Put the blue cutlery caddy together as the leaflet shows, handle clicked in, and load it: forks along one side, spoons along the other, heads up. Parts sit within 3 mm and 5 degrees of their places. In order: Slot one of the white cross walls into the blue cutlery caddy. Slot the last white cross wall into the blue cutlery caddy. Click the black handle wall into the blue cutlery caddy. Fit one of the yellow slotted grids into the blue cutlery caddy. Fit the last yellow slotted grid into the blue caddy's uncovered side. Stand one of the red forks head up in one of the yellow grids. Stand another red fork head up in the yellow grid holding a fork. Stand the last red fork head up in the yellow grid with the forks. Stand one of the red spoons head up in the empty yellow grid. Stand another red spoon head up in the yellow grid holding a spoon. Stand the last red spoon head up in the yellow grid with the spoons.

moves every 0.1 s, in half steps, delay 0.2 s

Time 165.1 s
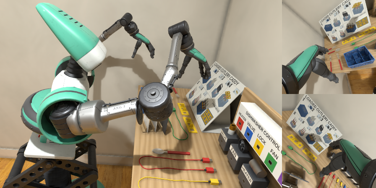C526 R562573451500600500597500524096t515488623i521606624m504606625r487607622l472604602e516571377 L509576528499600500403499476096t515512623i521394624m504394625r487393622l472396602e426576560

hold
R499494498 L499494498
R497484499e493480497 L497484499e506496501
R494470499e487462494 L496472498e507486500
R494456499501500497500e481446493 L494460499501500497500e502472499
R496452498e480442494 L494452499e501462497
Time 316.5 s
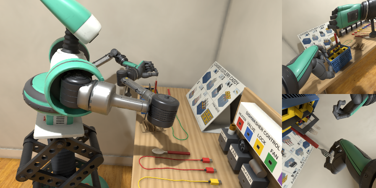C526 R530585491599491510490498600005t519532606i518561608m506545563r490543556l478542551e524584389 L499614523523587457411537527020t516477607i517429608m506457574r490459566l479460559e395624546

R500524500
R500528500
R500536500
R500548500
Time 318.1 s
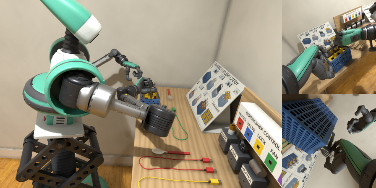C526 R530608491599492511489501599005t518532606i518561608m506545563r490543556l478542551e522594388 L499614523523587457411537527020t516477607i517429608m506457574r490459566l479460559e396624546

Rt500499500i500501500
Ri500501500
Rt500498500i500502500
Rt500497500i500502500
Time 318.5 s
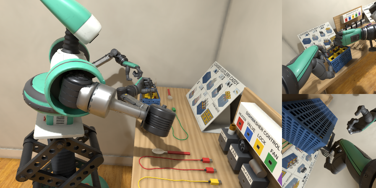C526 R530608491599492511489501599007t518531606i518562608m506545563r490543556l478542551e522594388 L499614523523587457411537527020t516477607i517429608m506457574r490459566l479460559e396624546

Rt499494500i499506500m500500502r500499501l500499501
Rt499493501i499507499m500499505r500499502l500500503
Rt499495500m500500506r500498506l500499504
Rm500500506r500499504l501497504
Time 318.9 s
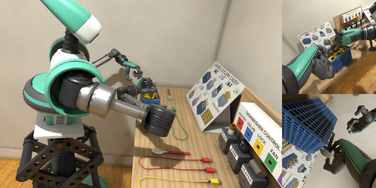C526 R530607491599492511489501599014t518527606i517567608m506545564r490543556l478542551e522594388 L499614523523587457411537527020t516477607i517429608m506457574r490459566l479460559e396624546

Ri500501500m500500506r500499506l501498505
R494500499r500499505l500500503
R487500499m500499503l500500503
R477496498
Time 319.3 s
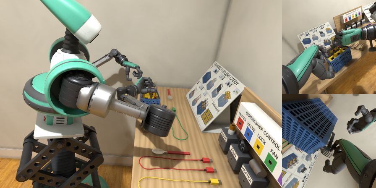C526 R530607491599492511489501599019t517523606i517571607m506544572r490541563l479539557e522594388 L499614523523587457411537527020t516477607i517429608m506457574r490459566l479460559e396624546

R472486497r500500501
R475466498501502502500
R481446500505504504500
R491422504513510513500e506482527
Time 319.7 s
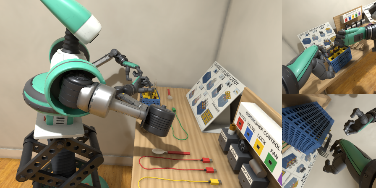C526 R526606491599492511489501599019t517523606i517571607m506543574r490540566l478539559e522595389 L499614523523587457411537527020t516477607i517429608m506457574r490459566l479460559e396624546

R503406508522516524500e505482537
R519400507533522533500e501488545
R533406507540528539500e498496549
R549422502541532540500e496500545
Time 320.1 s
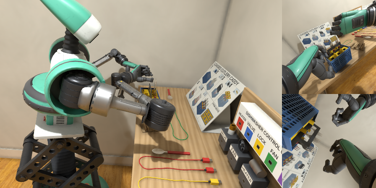C526 R525590491600503502498489599019t517523606i517571607m506543574r490540566l478539559e523592394 L499614523523587457411537527020t516477607i517429608m506457574r490459566l479460559e396624546

R563442497541532540500
R575468494541534540500
R583492491540536539500
R584514493537536538500
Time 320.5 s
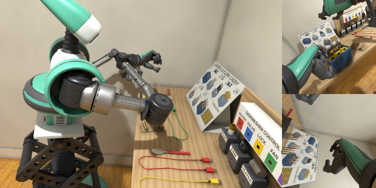C526 R535577491593534486526465590019t517523606i517571607m506543574r490540566l478539559e522592403 L499614523523587457411537527020t516477607i517429608m506457574r490459566l479460559e396624546

R582532494536538536500
R579546496533538536500e488522522
R573558498532538534500e486520523
R569570500530540535500
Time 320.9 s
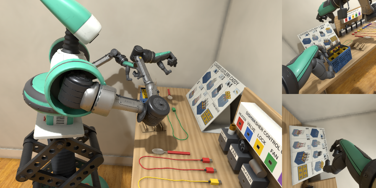C526 R552582489574562476559456568019t517523606i517571607m506543574r490540566l478539559e519597408 L499614523523587457411537527020t516477607i517429608m506457574r490459566l479460559e396624546

R565578505531542537500
R557588511530544538500
R550592515528546536500
R543594518528546536500e482498545
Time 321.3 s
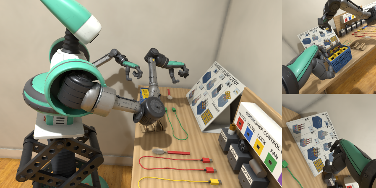C526 R565597489547585475585464538019t517523606i517571607m506543574r490540566l478539559e516601414 L499614523523587457411537527020t516477607i517429608m506457574r490459566l479460559e396624546

R536596519528544536500e492478536
R529588519525542534500e497468533
R521576517521538529500e496466531
R511558514516528521500e495476525
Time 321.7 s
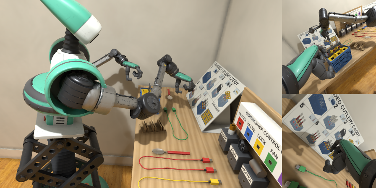C526 R572618493515597483599485502019t517523606i517571607m506543574r490540566l478539559e512601423 L499614523523587457411537527020t516477607i517429608m506457574r490459566l479460559e396624546

R507534510510518512500e496482517
R502516503
R500504500501502502500
hold
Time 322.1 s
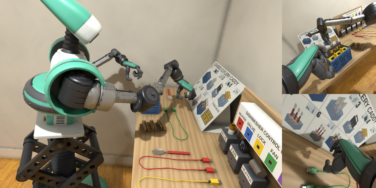C526 R574628496499600491599500483019t517523606i517571607m506543574r490540566l478539559e511595429 L499614523523587457411537527020t516477607i517429608m506457574r490459566l479460559e396624546

R500498500
B500501501
B502506511
B506517528
B509527546
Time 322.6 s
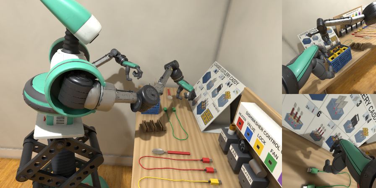C526 R574629497498600491599500483019t517523606i517571607m506543574r490540566l478539559e511595429 L499614523523587457411537527020t516477607i517429608m506457574r490459566l479460559e395624546

B511532553
B510529549
B507520534
hold
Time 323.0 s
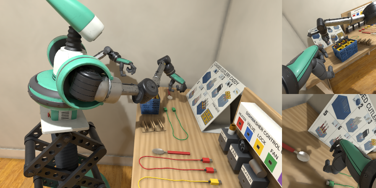C526 R565629527500600491600500496019t517523606i517571607m506543574r490540566l478539559e511595449 L487614545529587460408537516020t516477607i517429608m506457574r490459566l479460559e384624552

R503496486503500501500
hold
hold
hold
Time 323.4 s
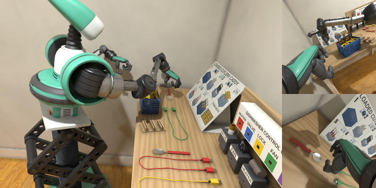C526 R561628536500600491600500500019t517523606i517571607m506543574r490540566l478539559e510595460 L482614550530587462408537512020t516477607i517429608m506457574r490459566l479460559e377624555

hold
hold
hold
hold
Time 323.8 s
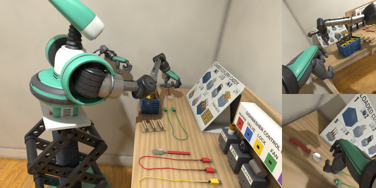C526 R561629537500600491600500500019t517523606i517571607m506543574r490540566l478539559e510595459 L482614551530587462408537512020t516477607i517429608m506457574r490459566l479460559e377624555

hold
hold
Re508490495
Re518474491
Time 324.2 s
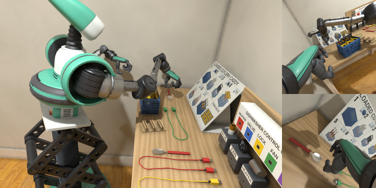C526 R561629536500600491600500500019t517523606i517571607m506543574r490540566l478539559e510595459 L483614550530587462408537512020t516477607i517429608m506457574r490459566l479460559e377624555

Re525460486
Re523456487
Re520454490
R500498500e516452492
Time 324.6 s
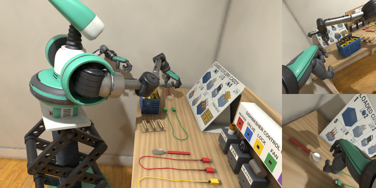C526 R561629536500600491600500500019t517523606i517571607m506543574r490540566l478539559e513591458 L483614550530587462408537512020t516477607i517429608m506457574r490459566l479460559e377624555

Re513450494
Re508450497
Re504450499
Re499448503
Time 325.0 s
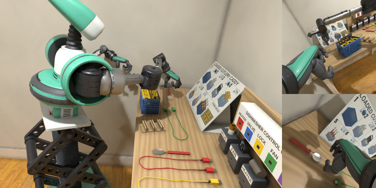C526 R561629536500600491600500500019t517523606i517571607m506543574r490540566l478539559e517581456 L483614550530587462408537512020t516477607i517429608m506457574r490459566l479460559e377624555

Re496450505
R500496500e493448507
Re489454509
Re483450514
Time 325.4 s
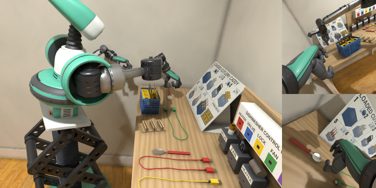C526 R561629536500600491600500500019t517523606i517571607m506543574r490540566l478539559e517571457 L483614550530587462408537512020t516477607i517429608m506457574r490459566l479460559e377624555

Re479454516
hold
R500498500
hold
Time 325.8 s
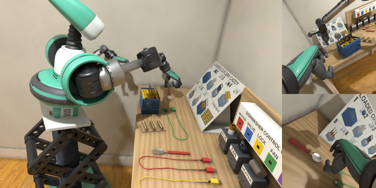C526 R561629536500600491600500500019t517523606i517571607m506543574r490540566l478539559e514561459 L483614550530587462408537512020t516477607i517429608m506457574r490459566l479460559e377624555

hold
hold
R497510502t499496500i499503500
R496524505500502500500t499494500i499505500
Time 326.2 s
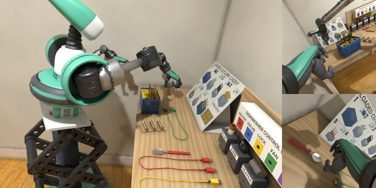C526 R561629536500600491600500500019t517523606i517571607m506543574r490540566l478539559e513560460 L483614550530587462408537512020t516477607i517429608m506457574r490459566l479460559e377624555

R495542508500506500500t499495500e493536512
R494554509502508499500e496554517
R492558510i500501500e496558512
R494554506499504498500e490552511
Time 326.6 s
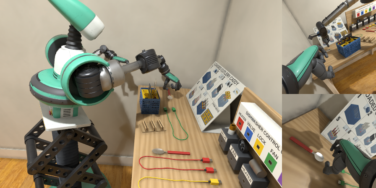C526 R560634537499600491600500498027t516518606i516575607m506543574r490540566l478539559e513564461 L483614550530587462408537512020t516477607i517429608m506457574r490459566l479460559e377624555

R498544504e489544509
R497536502500502500500e493536504
R500524500e497526499
R500516500e499518498
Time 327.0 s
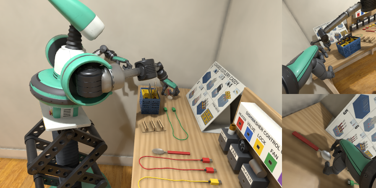C526 R559645538500600491600500495027t516517606i516576607m506543574r490540566l478539559e511575464 L483614550530587462408537512020t516477607i517429608m506457574r490459566l479460559e377624555

R502508499
R499504498
hold
hold
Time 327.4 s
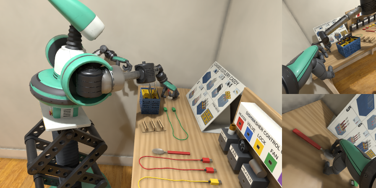C526 R559648538499600491600500494027t516517606i516576607m506543574r490540566l478539559e511579464 L483614550530587462408537512020t516477607i517429608m506457574r490459566l479460559e377624555

R500502500
R500504500
hold
hold
R500502500e501510497
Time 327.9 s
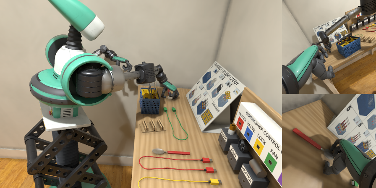C526 R559649538500600491600500494027t516517606i516576607m506543574r490540566l478539559e511579464 L483614550530587462408537512020t516477607i517429608m506457574r490459566l479460559e377624555

R500504500e501514497
hold
R499504498
Ri500501501
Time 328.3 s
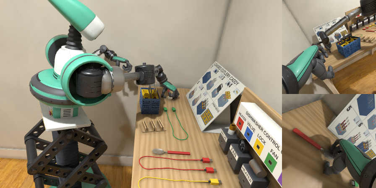C526 R559649538500600491600500495027t516517606i516576607m506543574r490540566l478539559e511581464 L483614550530587462408537512020t516477607i517429608m506457574r490459566l479460559e377624555

hold
Rt500503500i500498501
Rt500505500i500496501
Rt501505500
Ri501495501
Ri501496501
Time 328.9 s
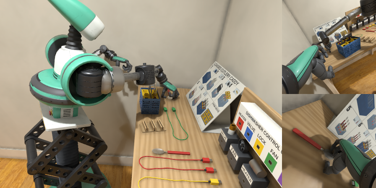C526 R559649538500600491600499494024t516520606i516575607m506543574r490540566l478539559e511581463 L483614550530587462408537512020t516477607i517429608m506457574r490459566l479460559e377624555

Rt500501500i500495501
Rt500501500i500495501
Rt500503500i500495500
Rt500501499i500498499
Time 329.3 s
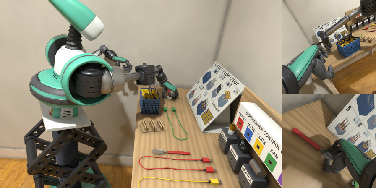C526 R559649538500600491600499494018t517523606i517570607m506543574r490540566l478539559e511581463 L483614550530587462408537512020t516477607i517429608m506457574r490459566l479460559e377624555

Rt500506498i501495498m500500497r500500498l501500498
Rt501510497i502492497r500500497
Rt501510497i502491497m500500497l501501497
R498502501t501511497i501490497m500500497r500500497
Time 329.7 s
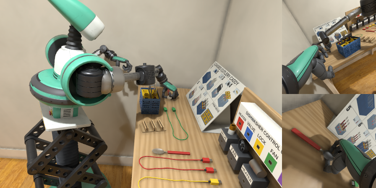C526 R559649538500600491600500494017t517524606i517568607m506543574r490540566l479539559e511581463 L483614550530587462408537512020t516477607i517429608m506457574r490459566l479460559e377624555

R498498501m500500497r500500497l500500498
R498494501i501490497m500500497r500500497l500500498
R500484500m500500497r500500497l500500498e504500495
R500472500e506498494
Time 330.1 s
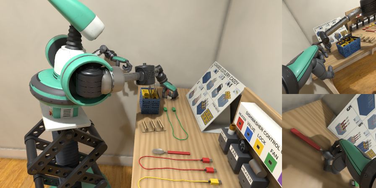C526 R559649538500600491600500495015t517525606i517567607m506543569r490540562l479540556e511581464 L483614550530587462408537512020t516477607i517429608m506457574r490459566l479460559e377624555

R499464498i502489496m500500497r500501497l500501498e508494490
R499456498e509492492
R500450500e509492492
R502450499m500501498r499501499l500501498e507492493
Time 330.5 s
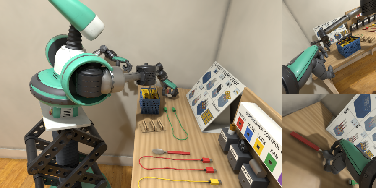C526 R559644538500600491600500495014t517526606i517567607m506543566r490540559l479540553e512580462 L483614550530587462408537512020t516477607i517429608m506457574r490459566l479460559e377624555

R500458500
R500470500
R499486498m500501499r500501499
hold
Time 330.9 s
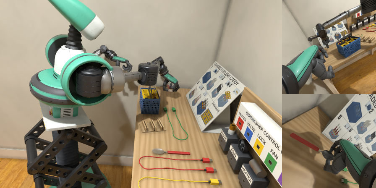C526 R559634538500600491600500495015t517525607i517567608m506544563r490541557l478542551e513578461 L483614550530587462408537512020t516477607i517429608m506457574r490459566l479460559e377624555

hold
hold
R498486504497494495500
R494468506494486487500
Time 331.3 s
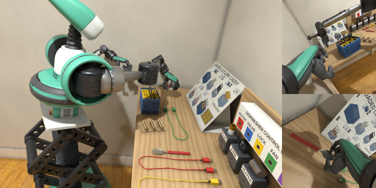C526 R559633538500600491600500495015t517525607i517567608m506545563r490542556l478542551e514578460 L483614550530587462408537512020t516477607i517429608m506457574r490459566l479460559e377624555

R488442510487474477500
R484422513484466468500e511474488
R481408515480460463500
R480404513479458461500
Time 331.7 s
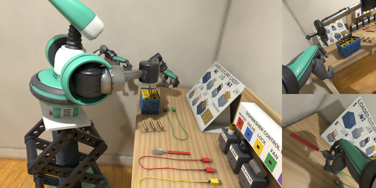C526 R559627539509599487600492504015t517525607i517567608m506545563r490542556l478542551e515575460 L483614550530587462408537512020t516477607i517429608m506457574r490459566l479460559e377624555

R480402510478458462500
R478402510478458462500
R478402507478460462500e505438478
R476404506478460462500
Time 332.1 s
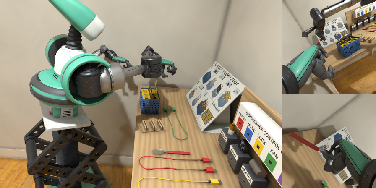C526 R556607542540590481588469535015t517525607i517567608m506545563r490542556l478542551e517567457 L483614550530587462408537512020t516477607i517429608m506457574r490459566l479460559e377624555

R473406503478462462500
R472410501478462462500
R471414500480462463500
R472426497482466464500e500450467
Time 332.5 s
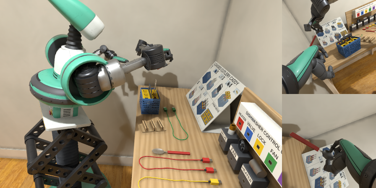C526 R552587543567572483564456563015t517525607i517567608m506545563r490542556l478542551e518555452 L483614550530587462408537512020t516477607i517429608m506457574r490459566l479460559e377624555

R477446498485474474500e498458471
R484464498489482483500
R493482500495490492500
R497494499
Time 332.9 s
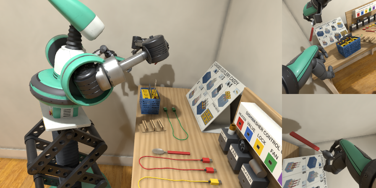C526 R547571543585551493535453581015t517525607i517567608m506545563r490542556l478542551e518545445 L483614550530587462408537512020t516477607i517429608m506457574r490459566l479460559e377624555

hold
hold
B498500496
B491501485
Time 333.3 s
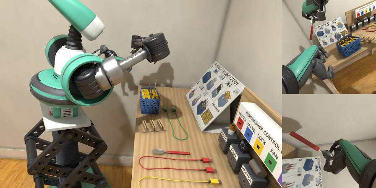C526 R546569543588548495530454584015t517525607i517567608m506545563r490542556l478542551e518544443 L483614550530587462408537512020t516477607i517429608m506457574r490459566l479460559e377624555

B481502468
B471503451
B463503438
B459504430
